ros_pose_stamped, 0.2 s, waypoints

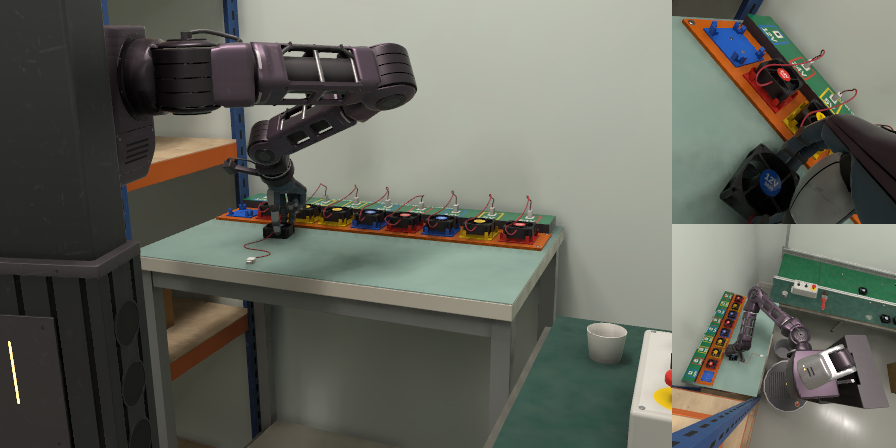R 435 -175 21, -1 0 -100, 100 -4 -1, 45, tips 13 9 104, 20 67 105, 6 67 105, -8 34 54, -18 33 49. Base. Camera -884 -584 379, 94 22 -25, 22 -98 -3
pose: {position: {x: 0.4345, y: -0.1745, z: 0.0210}, orientation: {x: -0.722, y: -0.691, z: 0.002, w: 0.002}}
gripper: {position: 0.0455}
thumb: {thumb_x: 0.0129, thumb_y: 0.0093, thumb_z: 0.1044}
index: {index_x: 0.0199, index_y: 0.0674, index_z: 0.1051}
middle: {middle_x: 0.0055, middle_y: 0.0673, middle_z: 0.1050}
ring: {ring_x: -0.0082, ring_y: 0.0336, ring_z: 0.0539}
little: {little_x: -0.0178, little_y: 0.0328, little_z: 0.0490}
base: {forward: 0.0000, left: 0.0000, turn_left: 0.000}

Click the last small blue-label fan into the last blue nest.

pose: {position: {x: 0.4346, y: -0.1745, z: 0.0228}, orientation: {x: -0.722, y: -0.691, z: 0.001, w: 0.002}}
gripper: {position: 0.0305}
thumb: {thumb_x: 0.0138, thumb_y: 0.0287, thumb_z: 0.1016}
index: {index_x: 0.0190, index_y: 0.0575, index_z: 0.1043}
middle: {middle_x: 0.0054, middle_y: 0.0576, middle_z: 0.1032}
ring: {ring_x: -0.0082, ring_y: 0.0336, ring_z: 0.0516}
little: {little_x: -0.0171, little_y: 0.0328, little_z: 0.0479}
